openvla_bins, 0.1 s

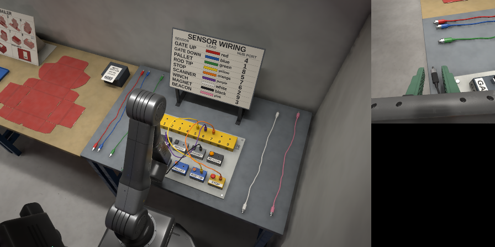R -273 202 1372, -68 2 73, 47 -76 46, 32. Base. Camera 2116, -6 -54 -84

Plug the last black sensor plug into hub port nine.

128 128 128 128 128 128 74 128 128 128
